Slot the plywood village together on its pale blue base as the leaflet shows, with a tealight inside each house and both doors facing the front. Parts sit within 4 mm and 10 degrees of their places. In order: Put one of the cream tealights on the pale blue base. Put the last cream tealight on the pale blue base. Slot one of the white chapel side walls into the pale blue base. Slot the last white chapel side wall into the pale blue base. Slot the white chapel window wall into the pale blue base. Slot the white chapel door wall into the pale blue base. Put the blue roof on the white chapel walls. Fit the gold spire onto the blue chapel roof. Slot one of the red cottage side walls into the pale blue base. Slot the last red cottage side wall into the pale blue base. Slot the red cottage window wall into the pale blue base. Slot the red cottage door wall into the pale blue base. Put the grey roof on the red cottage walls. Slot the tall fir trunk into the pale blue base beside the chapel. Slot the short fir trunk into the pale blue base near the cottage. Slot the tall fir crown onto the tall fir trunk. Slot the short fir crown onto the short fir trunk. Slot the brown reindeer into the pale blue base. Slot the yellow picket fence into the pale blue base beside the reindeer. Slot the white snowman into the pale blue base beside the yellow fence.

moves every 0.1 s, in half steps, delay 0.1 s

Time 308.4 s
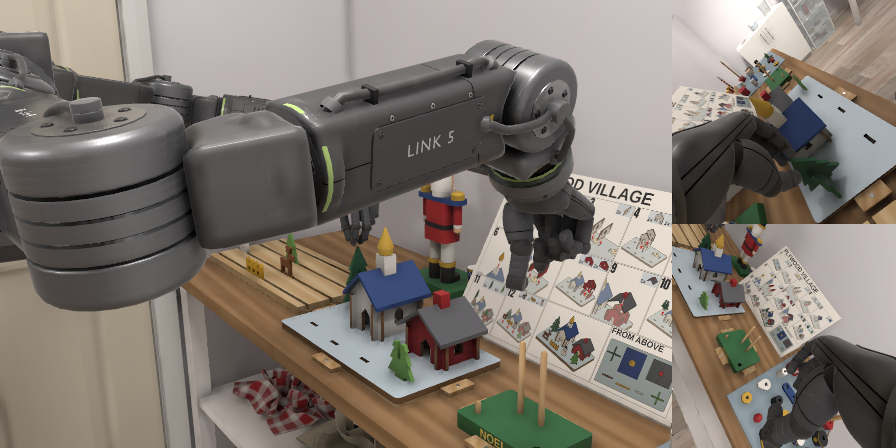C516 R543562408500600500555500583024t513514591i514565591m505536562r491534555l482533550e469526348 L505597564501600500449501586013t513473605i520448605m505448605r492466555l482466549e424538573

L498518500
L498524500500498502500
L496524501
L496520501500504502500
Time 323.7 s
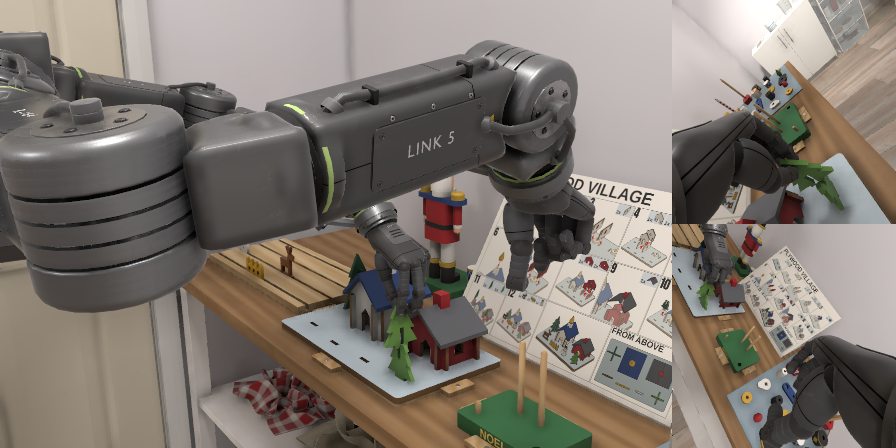C516 R543562408500600500555500583024t513514591i514565591m505536562r491534555l482533550e469526348 L520603494507600495439509579001t513469604i521456605m505454605r491464547l482465543e444540555

Lm500507497
hold
L496506501
L496512501
L496520501500498498500
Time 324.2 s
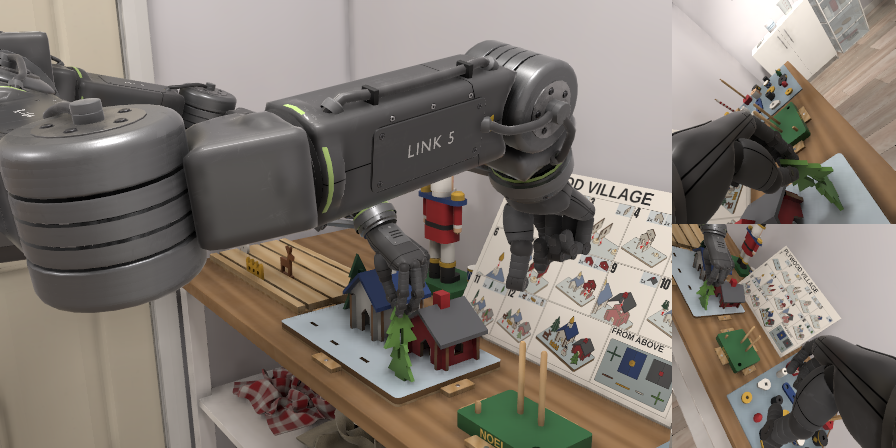C516 R543562408500600500555500583024t513514591i514565591m505536562r491534555l482533550e469526348 L520603494507600495439509579001t513469604i521456605m506454605r491464547l482465543e444541555

L498526500
L496524501
hold
hold
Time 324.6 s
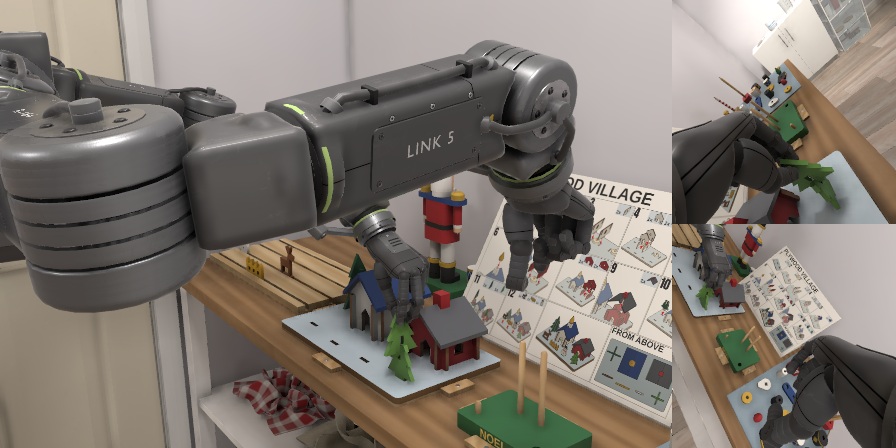C516 R543562408500600500555500583024t513514591i514565591m505536562r491534555l482533550e469526348 L520607494508600494438509578001t513469604i521456605m506454606r491464547l482465543e444543554

Lt504485494
L498502502
hold
hold
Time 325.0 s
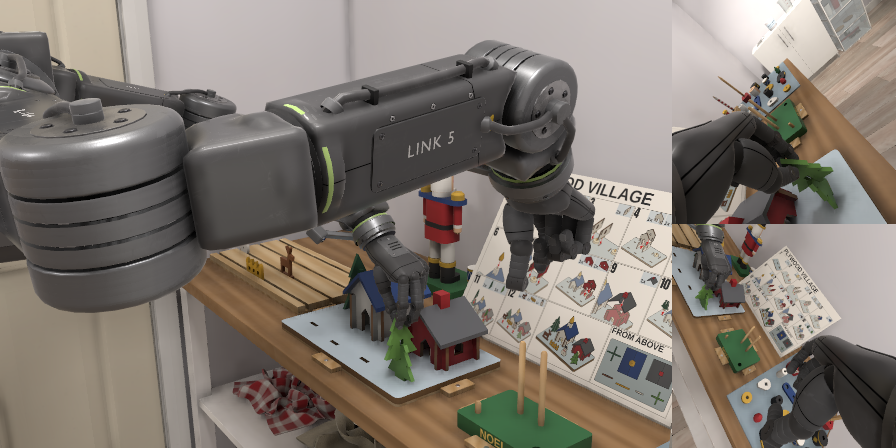C516 R543562408500600500555500583024t513514591i514565591m505536562r491534555l482533550e469526348 L520607494508600494438509578001t513469604i521456606m506454605r491464547l482465543e444543554

Lt503482493i497510496m499508496
Lt504476488i496513494m498511493
L498508500t504475488i496514494m498512493
L498514500t504474488
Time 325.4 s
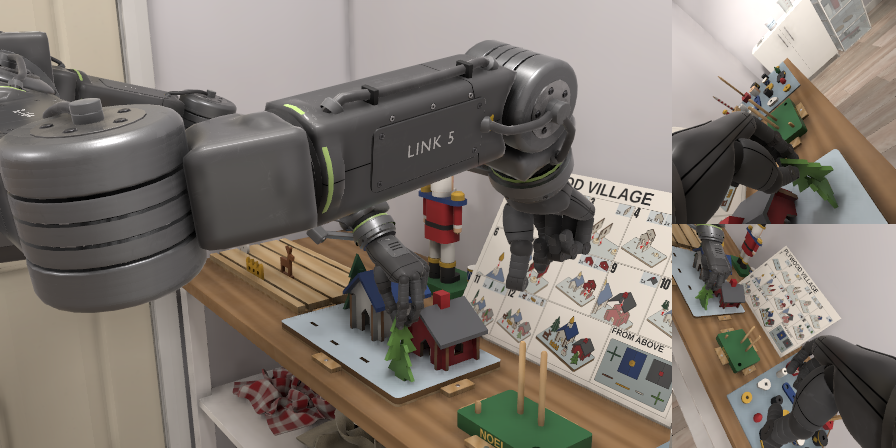C516 R543562408500600500555500583024t513514591i514565591m505536562r491534555l482533550e469526348 L520607494508600494438509578001t514468604i521456606m505455605r491464547l482465543e444543554

L498522500m502511495
L496526501t502475488i492515493m503510495
L496522501
Lt500477489i491517492m499513493
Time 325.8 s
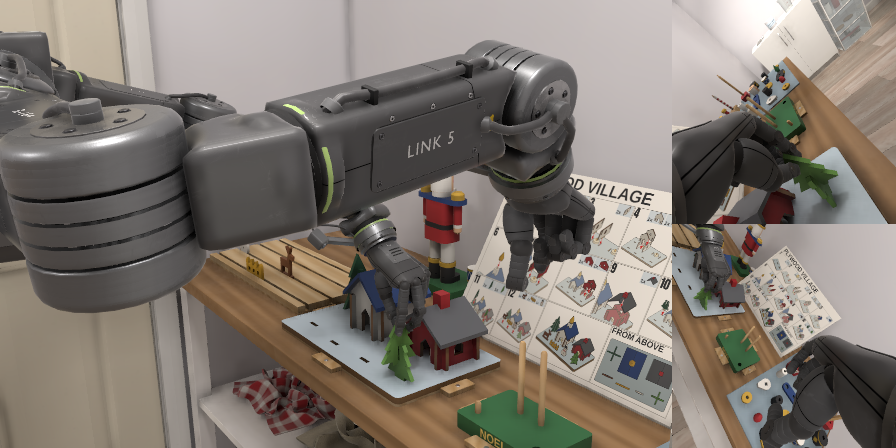C516 R543562408500600500555500583024t513514591i514565591m505536562r491534555l482533550e469526348 L521610494508599494438510578000t516466604i525455606m505454606r491464547l482465543e444545553

hold
hold
hold
hold
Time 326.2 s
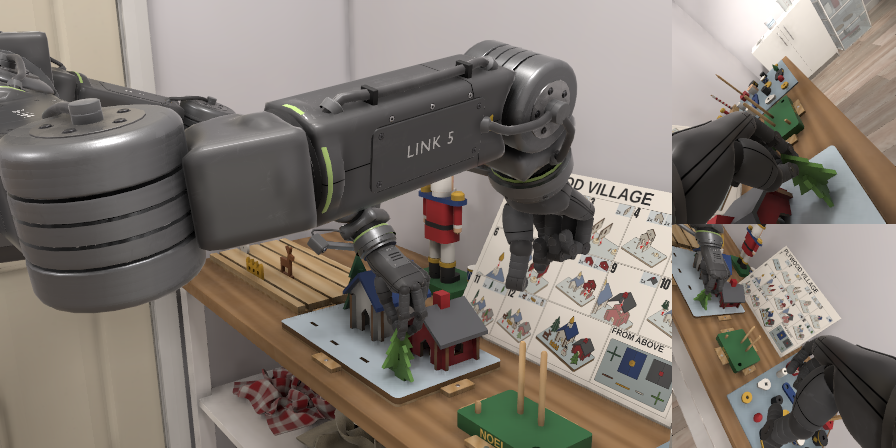C516 R543562408500600500555500583024t513514591i514565591m505536562r491534555l482533550e469526348 L521611494508599494438510578000t515466604i521454606m502455605r491464547l482465543e444546553

L496502501t500489495i497510496m502507496
L496500501t501500500i501500500m500501500
Lt500501500i500499500m500499500
L498494500t499501500i500498500m499498500
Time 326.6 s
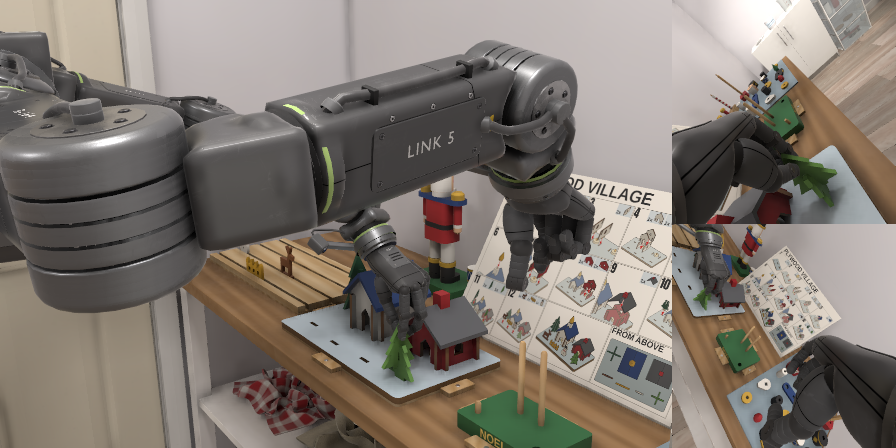C516 R543562408500600500555500583024t513514591i514565591m505536562r491534555l482533550e469526348 L521611494508600494438510578001t515467604i521453607m502455605r491464547l482465543e444546553

L498478500t499502500m499497500e506482501
L498460500500502502500t499502499i500498499m499496500
L496454503507504505500t499505500i499494499m501495500r500500501l500500501
L492460501514508510500i499495499m502496500r500502505l500502505
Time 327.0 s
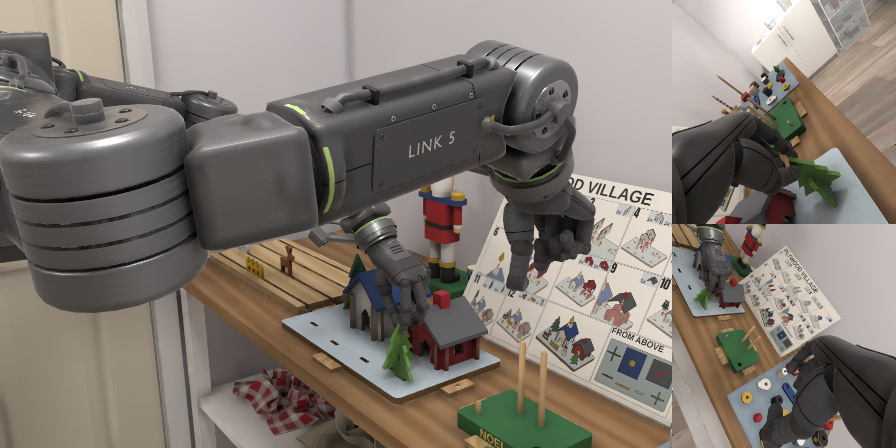C516 R543562408500600500555500583024t513514591i514565591m505536562r491534555l482533550e469526348 L521606494507600495439508579007t514470603i521449606m501450605r491464547l482465543e445542554

L490474502521512517500t499503501i499497499r500501504l500501503
L492486503525514520500i500501500m502499500
L492494503525512520500t499501501i500501500m502500500r500500502l501501502
L492496503521510515500i500501500l501501503
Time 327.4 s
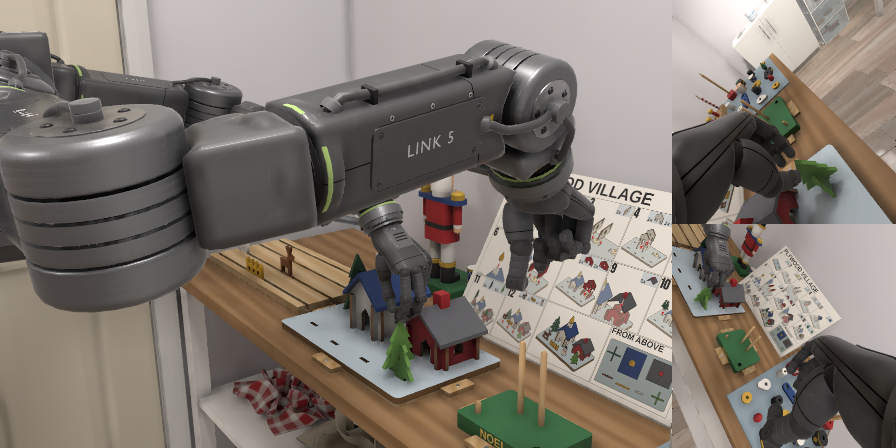C516 R543562408500600500555500583024t513514591i514565591m505536562r491534555l482533550e469526348 L520603495498600506444494582013t513473604i520447605m504448605r491465551l482466546e447538551

Lm501500500
Lr500500502
L496498501502500502500l500500501
Lr500500502
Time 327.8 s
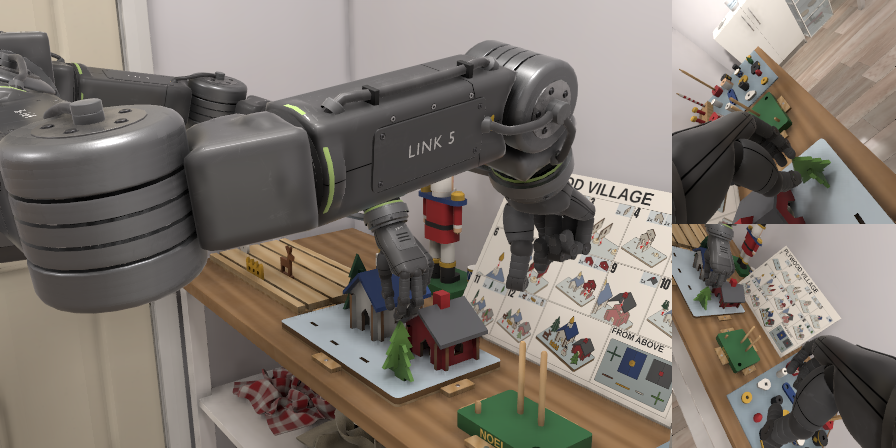C516 R543562408500600500555500583024t513514591i514565591m505536562r491534555l482533550e469526348 L519603496493599513447485583013t513474605i520448605m505448605r492466554l482467549e450536548

hold
hold
L498506500
L496514503498500498500
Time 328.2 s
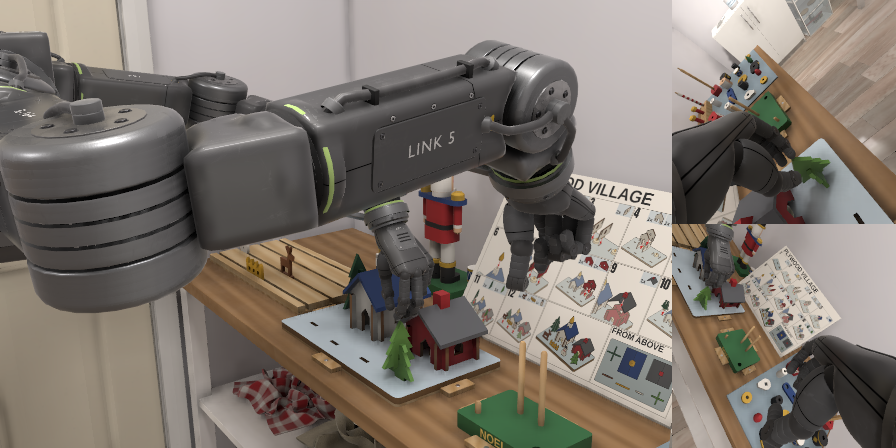C516 R543562408500600500555500583024t513514591i514565591m505536562r491534555l482533550e469526348 L519603495493599514447485583013t513474605i520448605m505448605r492466555l482468550e450536547

L497518507491500495500
L496518511485500492500
L494516513480502489500
L492518513478504489500
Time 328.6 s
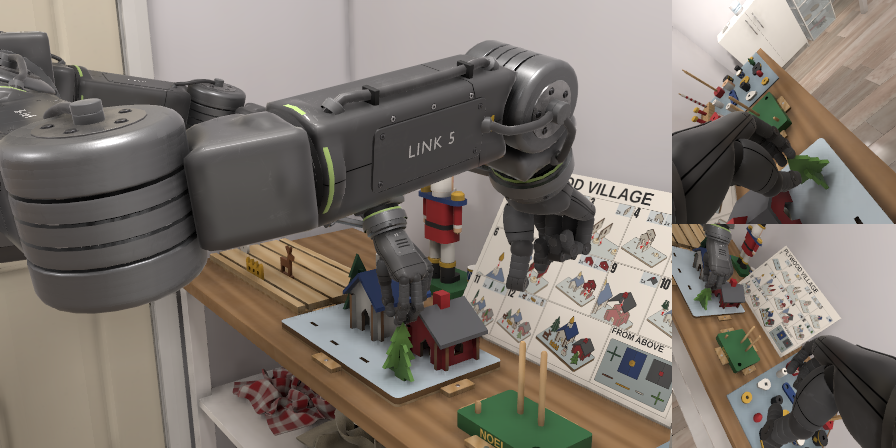C516 R543562408500600500555500583024t513514591i514565591m505536562r491534555l482533550e469526348 L519606496495600508447491584013t513474605i520448605m505448605r492466555l482467550e449538549

L494520511485510492500
L497524509491516495500
L499524504496514499500i500501500m501498501
L498520500
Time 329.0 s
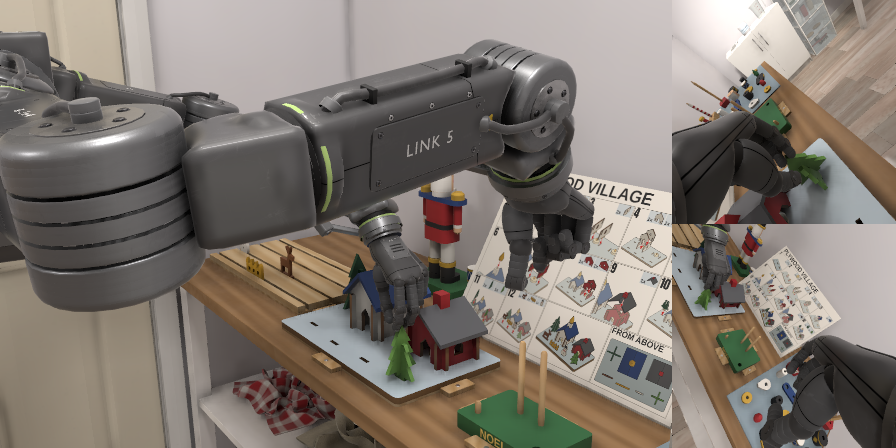C516 R543562408500600500555500583024t513514591i514565591m505536562r491534555l482533550e469526348 L519610497500600500452500588013t513474605i520447605m505449605r492466555l482467550e446545551

L498514500m501497501
L496508501
Li499501500
Lm500496502
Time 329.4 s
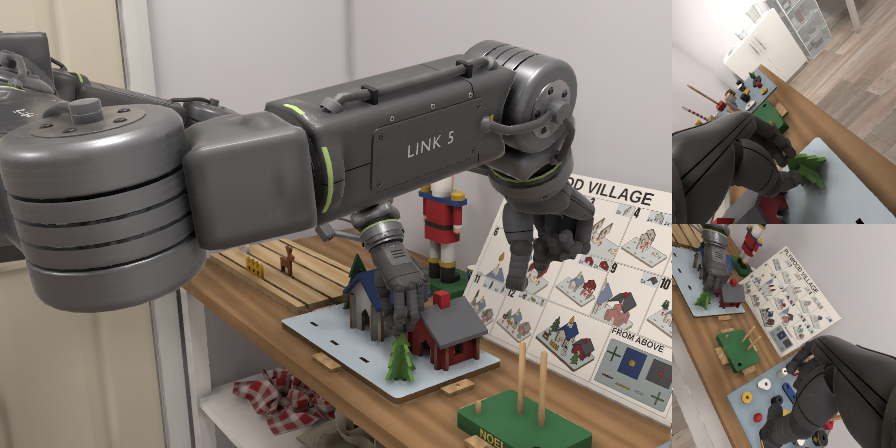C516 R543562408500600500555500583024t513514591i514565591m505536562r491534555l482533550e469526348 L519611497500600499454501589013t513474605i521447605m505449604r492466555l482467550e446546550

hold
Li499502500
L498498500m501495502e504492497
L498484500i499502499
L498470500m501495502
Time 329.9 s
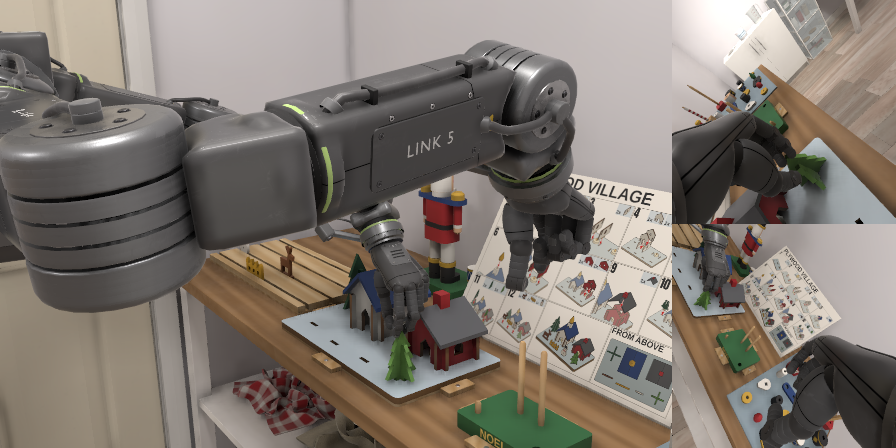C516 R543562408500600500555500583024t513514591i514565591m505536562r491534555l482533550e469526348 L519611497500600499454501589013t513474605i520447606m505449605r492466555l482467550e446545550

L496462501i499502499
L496466501i500499501m500502500
Li500499501m499503499
hold
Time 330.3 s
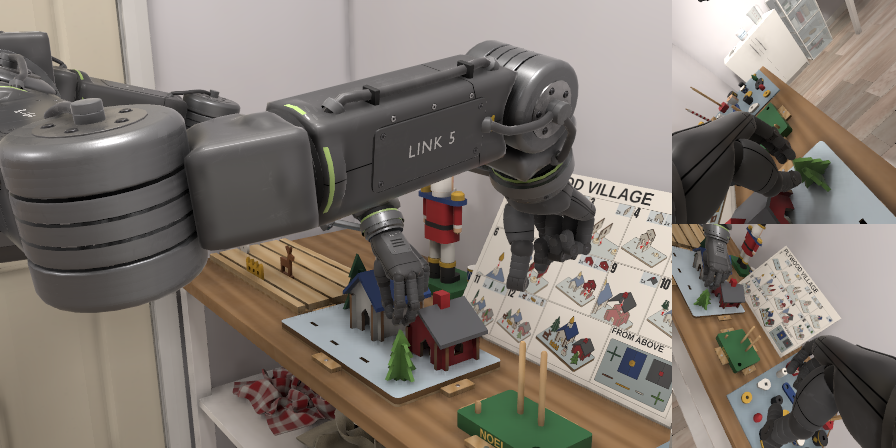C516 R543562408500600500555500583024t513514591i514565591m505536562r491534555l482533550e469526348 L519606497500600500454500589014t513474605i519449605m506445607r492466555l482467550e446543552

hold
L496498501
hold
hold
L489472520500494500500t500502500i501498500m500499500
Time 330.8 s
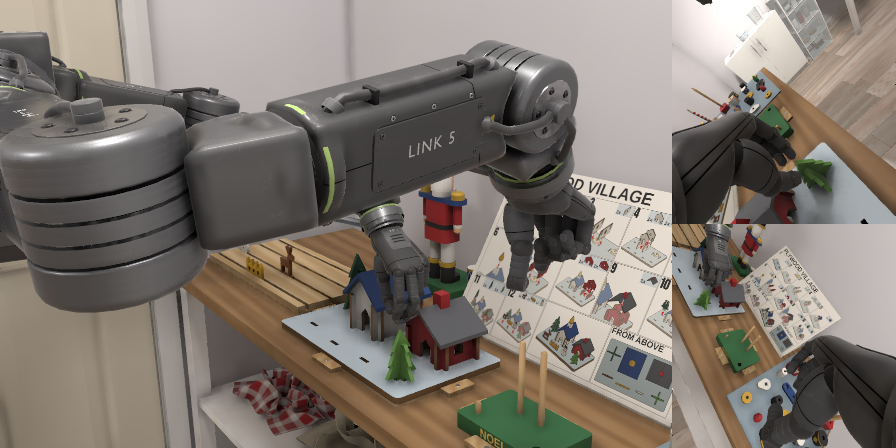C516 R543562408500600500555500583024t513514591i514565591m505536562r491534555l482533550e469526348 L519605497500600500454500589013t513474605i519448606m505447606r492466555l482467550e446542552

L482446541500486500500t500503500i500496500m500497500
L473438565500478498500
L467446576500472498500e450454568
L462466583500466498500e441462568
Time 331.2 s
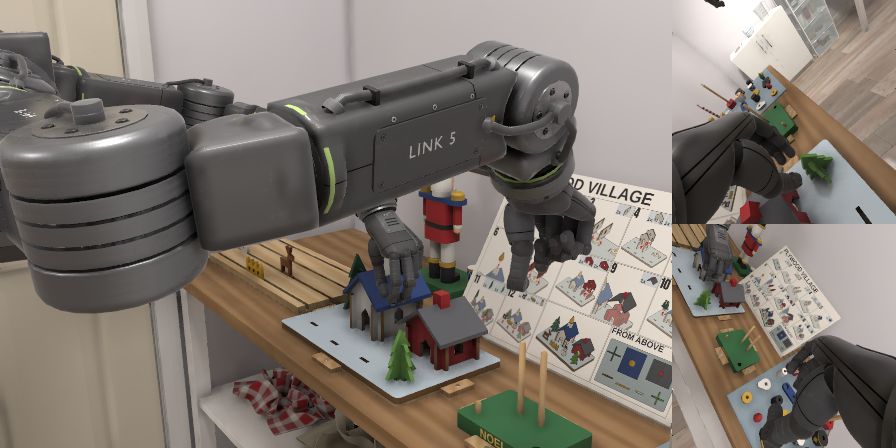C516 R543562408500600500555500583024t513514591i514565591m505536562r491534555l482533550e469526348 L516599502500600500448500585018t513476605i520445606m505445606r492466555l482467550e442538558

L461480587500460500500e441464562
L458492593498456500500
L455496602498454500500
L452498608500452500500
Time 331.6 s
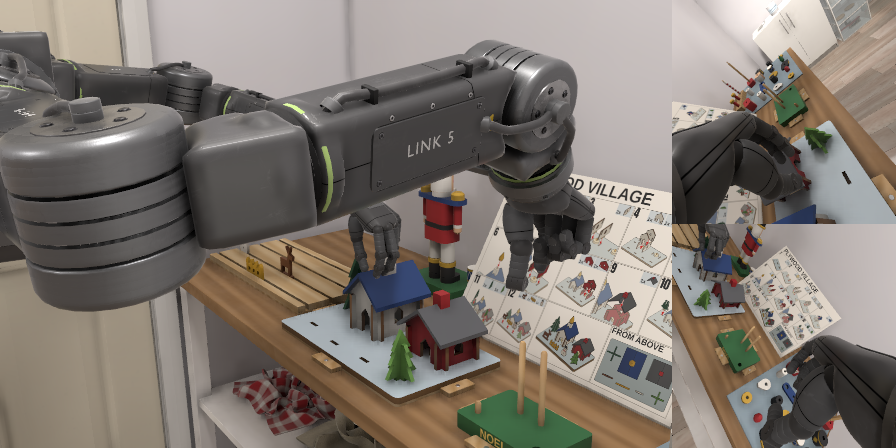C516 R543562408500600500555500583024t513514591i514565591m505536562r491534555l482533550e469526348 L510594517501600500431501572020t513477605i519444606m505444606r492466555l482467550e432532569

L452498610500452500500
L452498610500454498500e421484542
L452500610500454498500
L452500610500454498500
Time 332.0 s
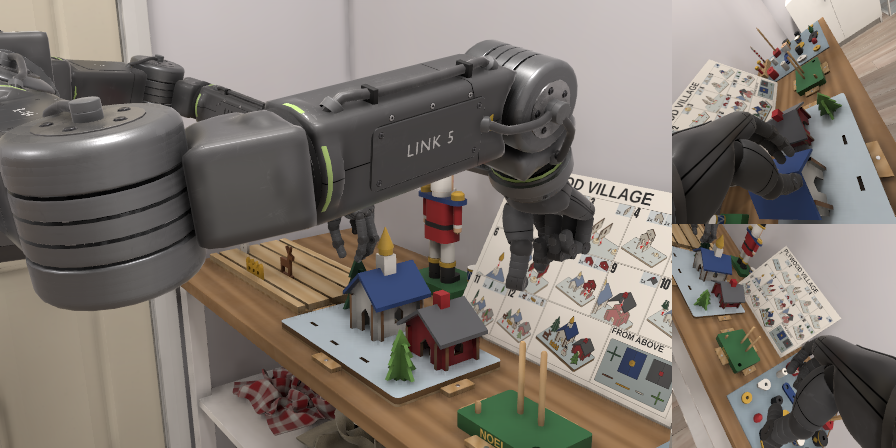C516 R543562408500600500555500583024t513514591i514565591m505536562r491534555l482533550e469526348 L503594535502600500414502551020t513477605i519444606m505444606r492466555l482467550e418529578

L452500610500454500500
L452500610500452500500
L452498610500452500500
L452498610500452500500
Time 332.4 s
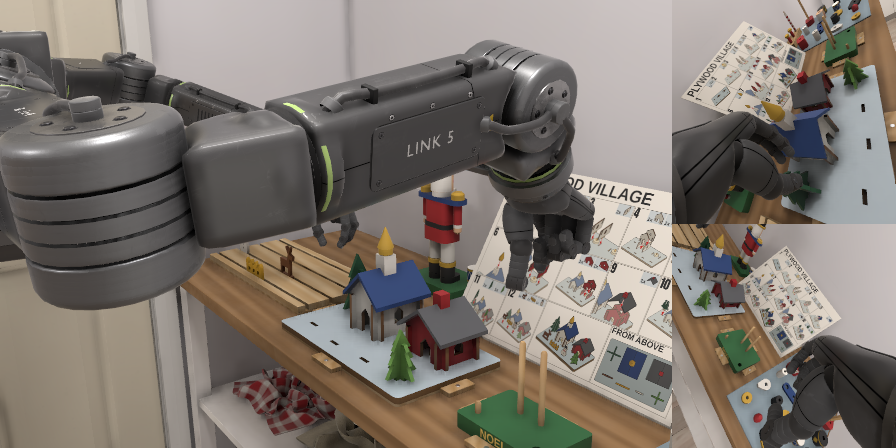C516 R543562408500600500555500583024t513514591i514565591m505536562r491534555l482533550e469526348 L495594553503600500403502526020t513477605i519444606m505444606r492466555l482467550e404528583

L452500610500454500500e439492511
L452500610500454498500
L452500610502452498500
L452498610502452500500
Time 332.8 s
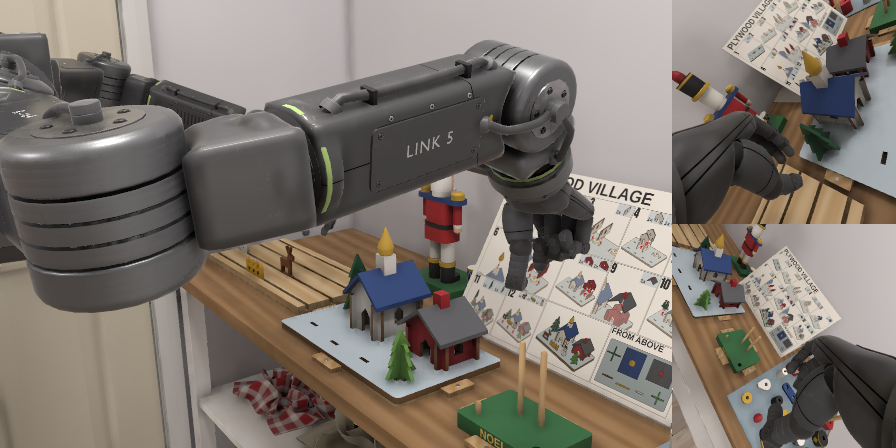C516 R543562408500600500555500583024t513514591i514565591m505536562r491534555l482533550e469527348 L487594572503600500400503499020t513477605i519444606m505444606r492466555l482467550e393527585

L453498606502452500500
L460502593500452500500
L466508580500454498500
L469518574500462498500
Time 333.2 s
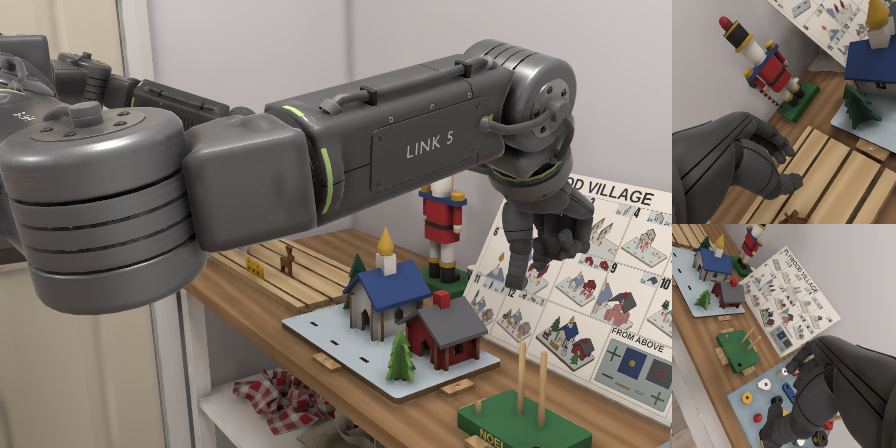C516 R543562408500600500555500583024t513514591i514565591m505536562r491534555l482533550e469527348 L479595591503600501405503468020t513477605i519444606m505444606r492466555l482467550e383528585

L469530574502472500500
L468544570502478500500
L471554563502482500500
L475560550500484500500e516512500
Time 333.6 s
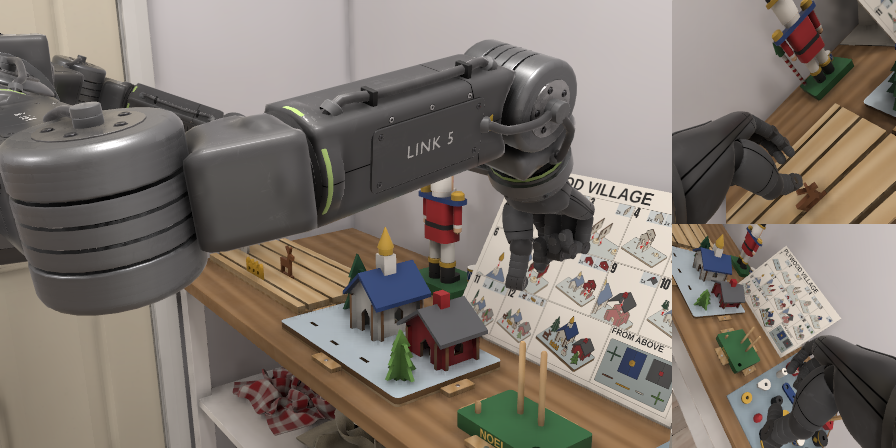C516 R543562408500600500555500583024t513514591i514565591m505536562r491534555l482533550e469527348 L475599602503600502411504454020t513477605i519444606m505444606r492466555l482467550e382529585

L482558539500486500500
L487540524
hold
hold
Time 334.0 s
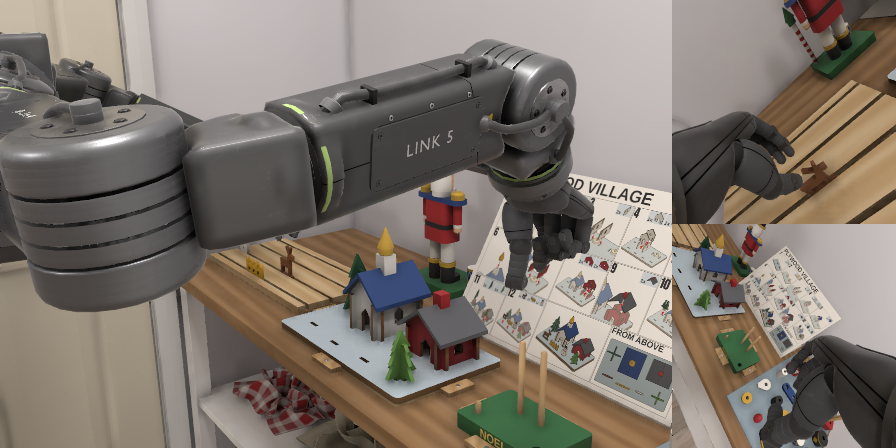C516 R543562408500600500555500583024t513514591i514565591m505536562r491534555l482533550e469526348 L471609609503600502416504446020t513477605i519444606m505444606r492466555l482467550e384531585

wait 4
L500498498
hold
hold
L501516496500498500500
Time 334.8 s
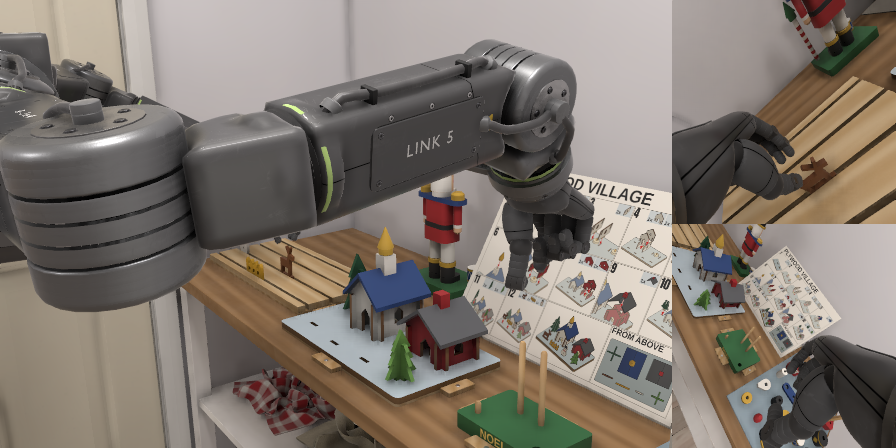C516 R543562408500600500555500583024t513514591i514565591m505536562r491534555l482533550e469526348 L471609609503600502416504446020t513477605i519444606m505444606r492466555l482467550e384531585

L501534496
L499548496
L500552498
L498550498
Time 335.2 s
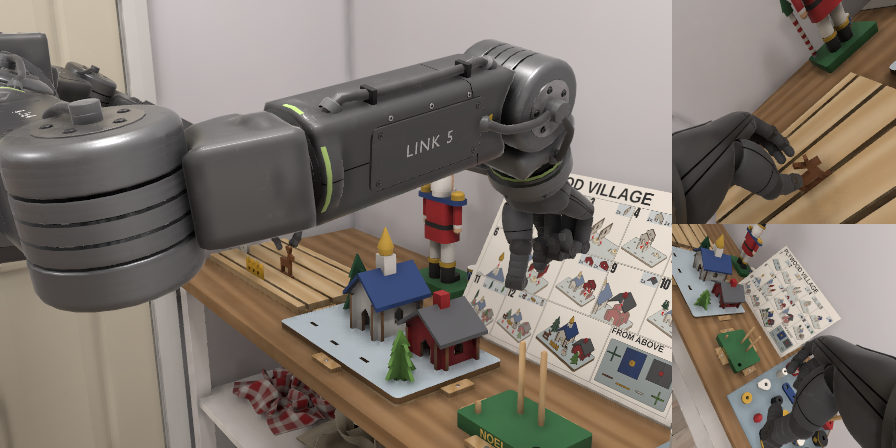C516 R543562408500600500555500583024t513514591i514565591m505536562r491534555l482533550e469526348 L472614609503600502416504445020t513477605i519444606m505444606r492466555l482467550e386533585

L498546500
L498530498
L498516498
hold
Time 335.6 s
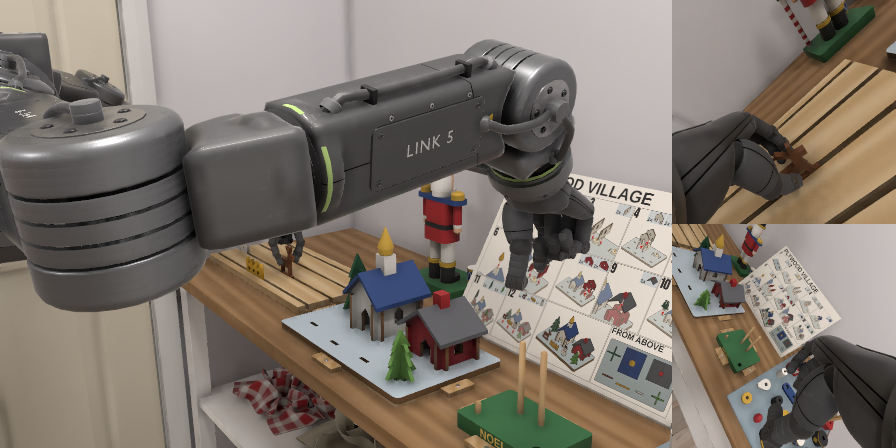C516 R543562408500600500555500583024t513514591i514565591m505536562r491534555l482533550e469526348 L472621609503600502416504445020t513477605i519444606m505444606r492466555l482467550e389537584

hold
hold
Lt500495500i500504500m500503500
Lt500493500i500506500m500506500
Li500507500
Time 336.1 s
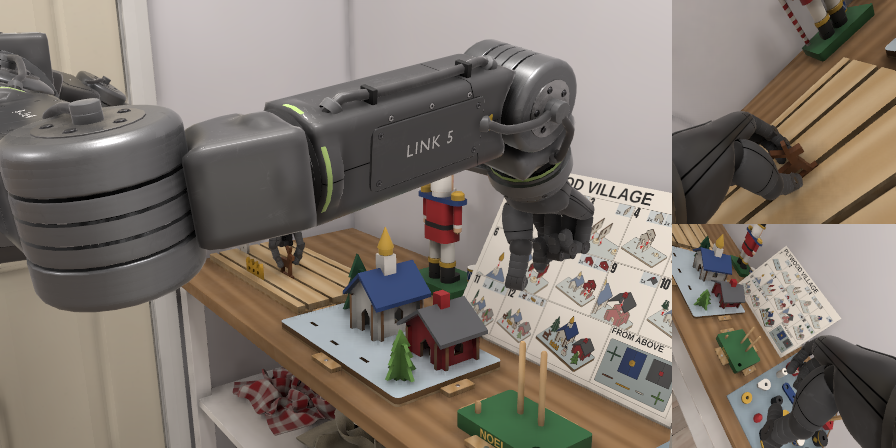C516 R543562408500600500555500583024t513514591i514565591m505536562r491534555l482533550e469526348 L472622609503600502416504445016t513475605i519446606m505446606r492466555l482467550e389537584

Lt500494499i500507499m500506499
Lt500494499i500507499m500506499
Lt500495500i500506500m500505500
Lt500501500i500501500m500505500
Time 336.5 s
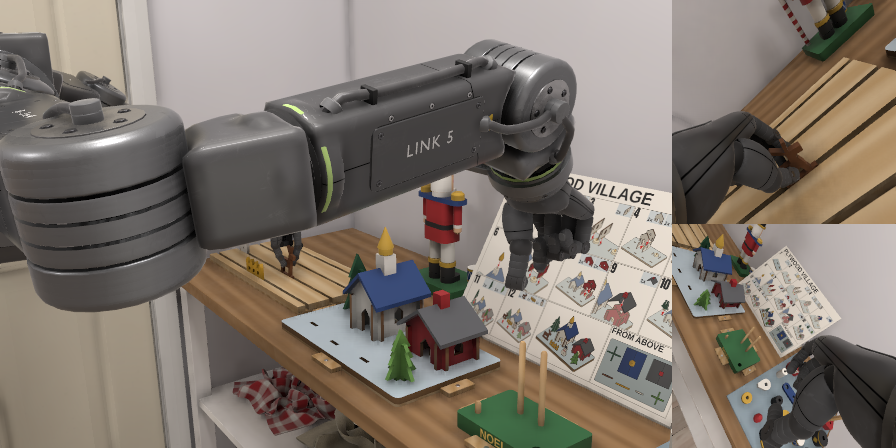C516 R543562408500600500555500583024t513514591i514565591m505536562r491534555l482533550e469526348 L472622609503600502416504445004t513469605i520453606m505452605r492466555l482467550e389537584

Lt500495498i499502498m500501499
Lt501488495i499505497m500503497r500500498l500499498
Lt502482493i499506497m500504497l501500498
L498498500t502485494m500505497r500500498
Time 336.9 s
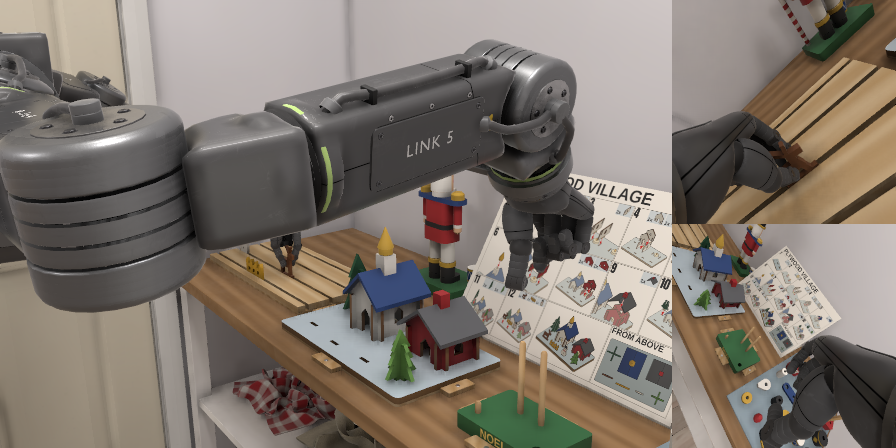C516 R543562408500600500555500583024t513514591i514565591m505536562r491534555l482533550e469526348 L472622609503600502416504445002t513469604i520454605m505453605r492466555l482467549e389537584

L498490500i498508497m500506497r500500498l501499498
L498482500r500500498l501500498
L498474498r500500498
L498468498m499506497r500500498l500500498
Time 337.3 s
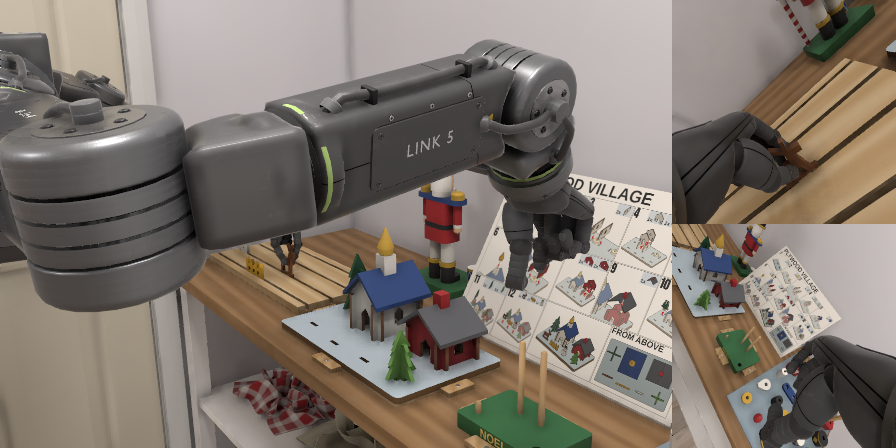C516 R543562408500600500555500583024t513514591i514565591m505536562r491534555l482533550e469526348 L472621609503600502416504445001t513467604i520454605m506453605r492466552l483467547e389536584

L498462498
L498462500r500500498l500500498
L500472498500500498500
Lr500499498l500499498
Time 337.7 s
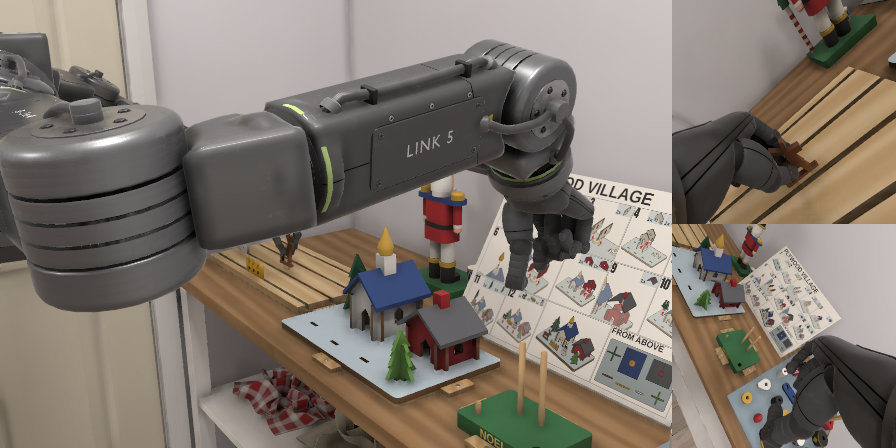C516 R543562408500600500555500583024t513514591i514565591m505536562r491534555l482533550e469526348 L471616609503600502416504445001t513467604i520454605m505453605r492466550l482467545e386534584

hold
L498496500
hold
Lr500499499l500499500
L502494484
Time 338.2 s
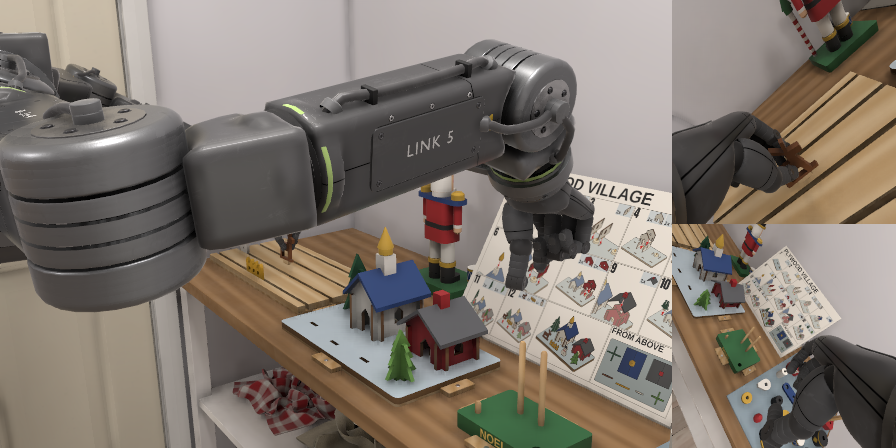C516 R543562408500600500555500583024t513514591i514565591m505536562r491534555l482533550e469526348 L472614609504600502416504445001t513467604i520454605m505453605r492465548l482466543e386533585

L508486456
L515484427502500500500
L521490400e516500500
L525498385
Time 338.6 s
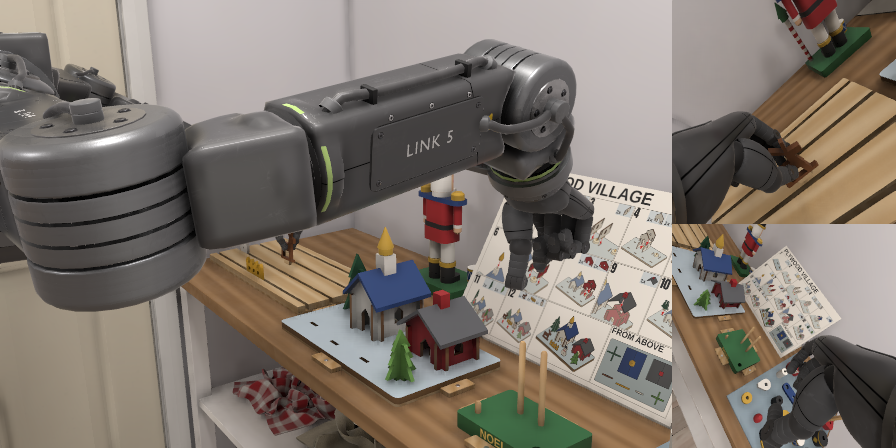C516 R543562408500600500555500583024t513514591i514565591m505536562r491534555l482533550e469526348 L473612601504600503416505445001t513467604i520454605m505453605r492464547l482465543e386534585

L526502379502500498500
L526506377502500498500
L528506376504500497500
L527506374
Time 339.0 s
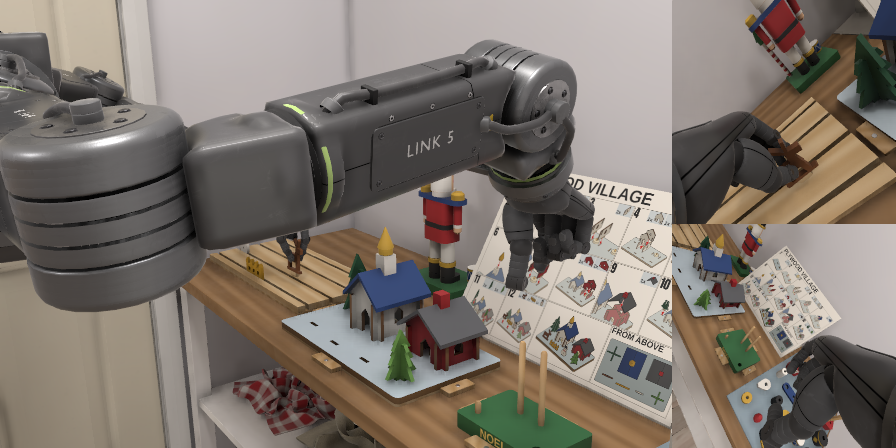C516 R543562408500600500555500583024t513514591i514565591m505536562r491534555l482533550e469526348 L478612584504600504417506445001t513467604i520454605m505453605r492464547l482465543e390535584

L527506374
L525506375502500498500e572530479
L526506377e579528474
L522512389502502498500
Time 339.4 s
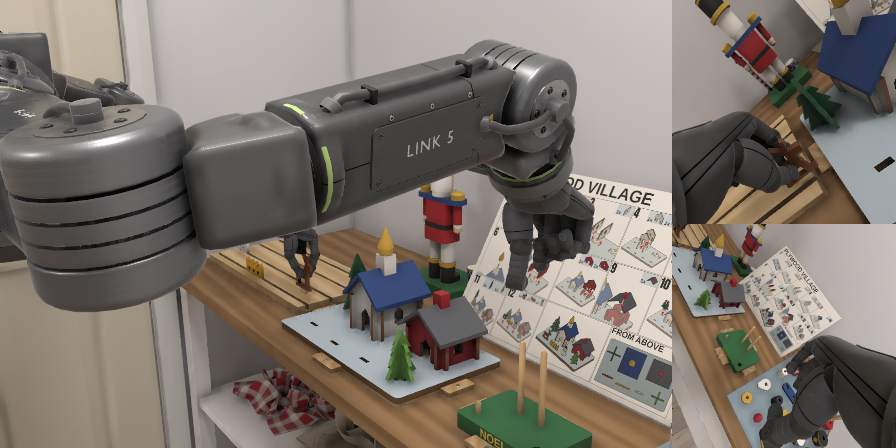C516 R543562408500600500555500583024t513514591i514565591m505536562r491534555l482533550e469526348 L483614563505600505417507445001t513467604i520454605m505453605r492464547l482465543e400540582

L518524408
L511528438
L505520467500500500500
hold
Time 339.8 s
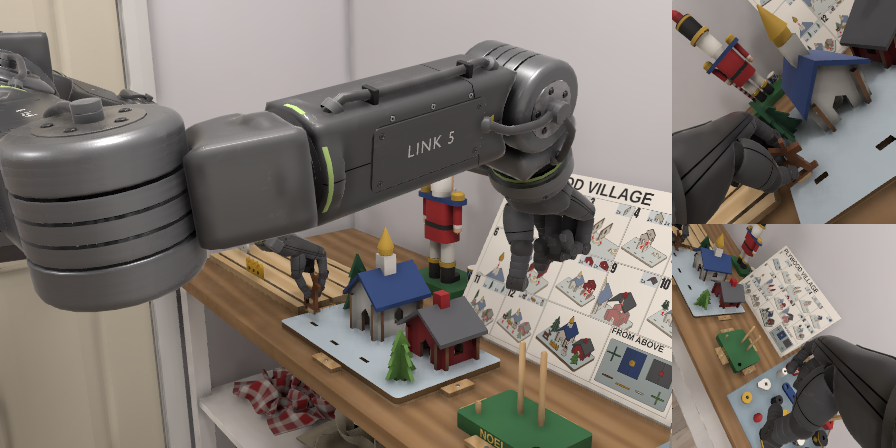C516 R543562408500600500555500583024t513514591i514565591m505536562r491534555l482533550e469526348 L487617547506600506416509446001t513467604i520454605m505453605r492464547l482465543e410546578

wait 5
L498498502
hold
hold
L498506500
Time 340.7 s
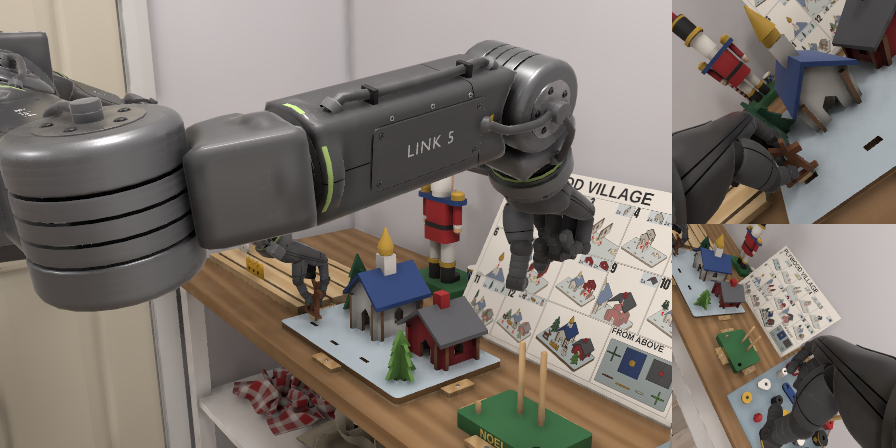C516 R543562408500600500555500583024t513514591i514565591m505536562r491534555l482533550e469526348 L487618546506600506416508446001t513467604i520454605m505453605r492464547l482465543e411547577

L498514500502500498500
L498518500
L498516500
L498512500
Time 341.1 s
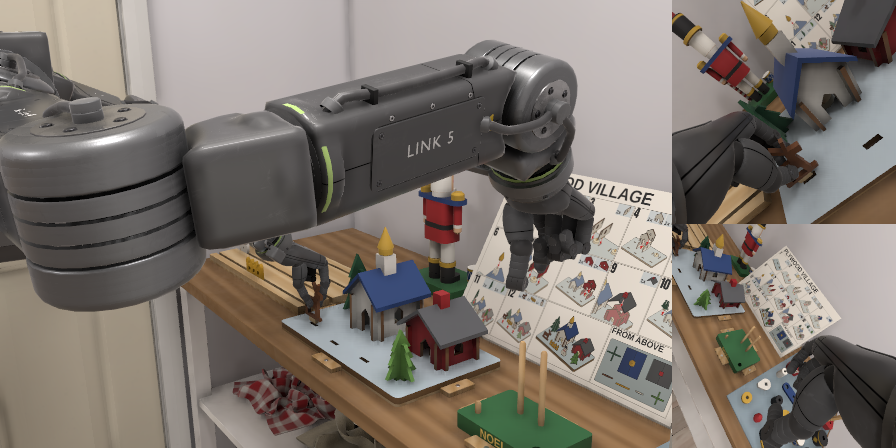C516 R543562408500600500555500583024t513514591i514565591m505536562r491534555l482533550e469526348 L487620546507600507417509446001t513467604i520454605m505453605r492464547l482465543e411548576

hold
hold
Lt501487496
hold
